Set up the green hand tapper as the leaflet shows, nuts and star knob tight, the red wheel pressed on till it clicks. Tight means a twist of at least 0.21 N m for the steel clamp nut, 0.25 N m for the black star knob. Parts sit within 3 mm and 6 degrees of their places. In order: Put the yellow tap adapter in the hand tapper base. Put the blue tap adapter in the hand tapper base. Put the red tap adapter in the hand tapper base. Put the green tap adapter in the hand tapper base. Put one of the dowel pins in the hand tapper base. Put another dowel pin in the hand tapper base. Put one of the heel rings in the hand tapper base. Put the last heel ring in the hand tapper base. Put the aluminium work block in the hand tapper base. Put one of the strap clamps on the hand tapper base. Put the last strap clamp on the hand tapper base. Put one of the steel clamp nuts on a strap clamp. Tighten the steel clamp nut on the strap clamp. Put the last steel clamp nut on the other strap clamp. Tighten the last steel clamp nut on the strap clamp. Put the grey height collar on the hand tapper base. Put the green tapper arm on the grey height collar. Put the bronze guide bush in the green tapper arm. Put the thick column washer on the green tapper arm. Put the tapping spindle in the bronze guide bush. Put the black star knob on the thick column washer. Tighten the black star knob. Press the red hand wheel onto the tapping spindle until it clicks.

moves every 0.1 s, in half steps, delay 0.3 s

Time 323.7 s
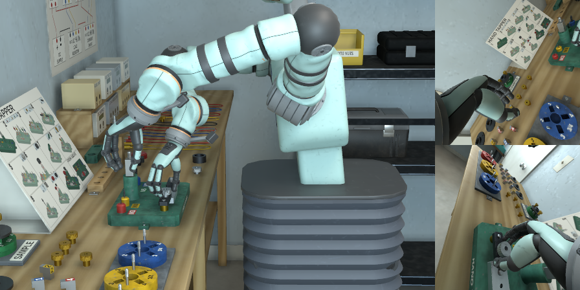C515 R464640666500600502445502417036t512515604i521564606m505563605e467575757 L450602591500600500592500461019t513477605i520445605m505445605e541535577

R498496500498410498500
R502498502499400496500
R504496501498414498500
R504496499498456500500
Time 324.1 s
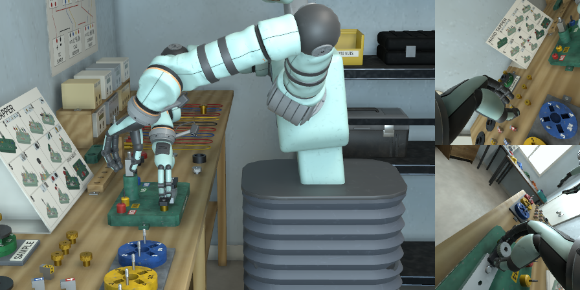C515 R464640666499600502513502401036t512515604i521564606m505563605e467581758 L451602591500600500592500461019t513477605i520445605m505445605e541536577

hold
hold
hold
hold
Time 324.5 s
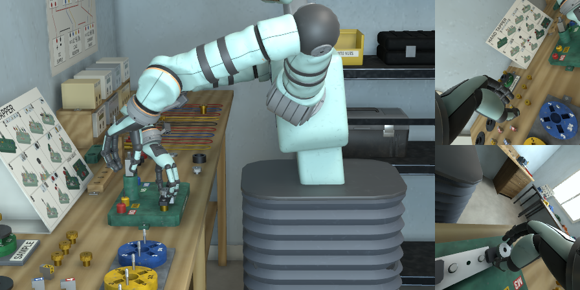C515 R464640666500600500558500419036t512515604i521564606m505563605e468587753 L450602591500600500592500461019t513477605i520445605m505445605e541535577

hold
R500498502
R499498504
hold
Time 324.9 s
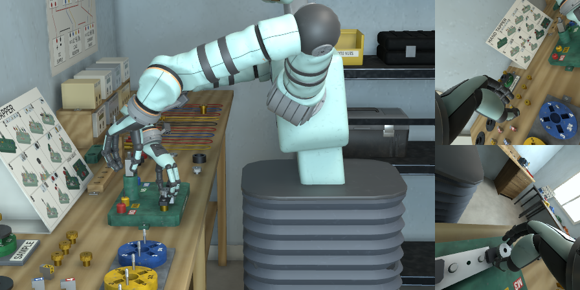C515 R464640666500600501558501419036t512515604i521564606m505563605e468587753 L451602591500600500592500461019t513476605i520445605m505445605e541535577

hold
hold
Rt500505500i499494500m500496500
hold
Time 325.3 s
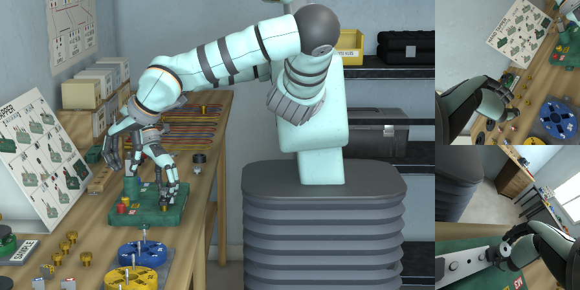C515 R464640666500600501558501419036t512515604i521564606m505563605e468587753 L451602591500600500592500461019t513477605i520445605m505445605e541535577

Rt500505500i500494500m500496500
Rt500504500i500494500m500496500
Rt500504500i500494500m500496500
Rt500502500i500494500m500496500
Rt500499500i500499499m500495500
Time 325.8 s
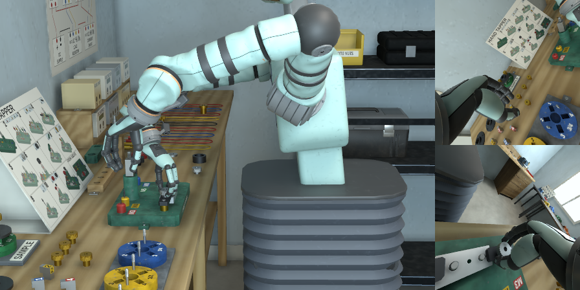C515 R464640666500600501558501419026t512520605i520558606m505559605e468587753 L451602591500600500592500461019t513477605i520445605m505445605e541535577

Rt501508498i499494498m500497499
Rt502518495i498491497m500494497
Rt502522493i498488496m500492496
R502496502500516500500
R502496502500548500500
R502496502500572502500t502521493i498487496m499490496
